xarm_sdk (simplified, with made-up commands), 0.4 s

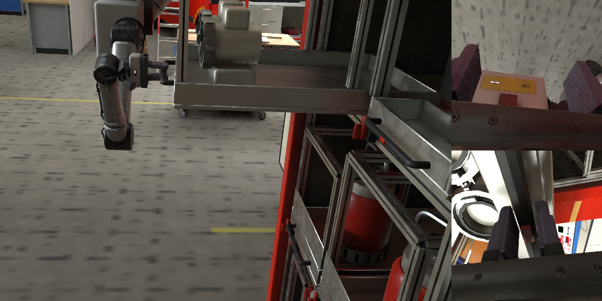R 203 -608 1570, 100 1 0, 0 0 -100, 23. L 379 -13 1727, 0 0 -100, 0 -100 0, 94. Camera 269 -1982 1932, 9 91 -41, 100 -7 7
right.set_servo_cartesian([203.1, -607.9, 1570.2, -90.2, 0.0, -89.4])
right.set_gripper_position(207)
left.set_servo_cartesian([379.3, -12.9, 1726.6, 180.0, 0.0, 0.0])
left.set_gripper_position(850)

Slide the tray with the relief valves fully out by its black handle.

right.set_servo_cartesian([169.8, -608.4, 1570.4, -90.2, 0.0, -89.3])
right.set_gripper_position(569)
left.set_servo_cartesian([379.2, -12.6, 1726.6, 180.0, 0.0, 0.0])
